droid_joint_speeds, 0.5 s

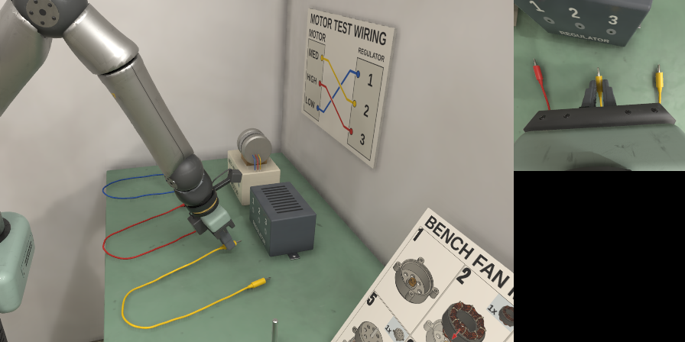R joints 115 38 19 120 46 0 -74, -5 -517 37, 11 -41 -90, -96 -27 0, 11. Torso joints 545. Camera -796 -330 606, 86 -28 -43, -30 -95 2

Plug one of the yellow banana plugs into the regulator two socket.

[-0.91, -0.08, -0.77, -0.15, 0.29, 0.16, 0.58, 1.00, 0.000]
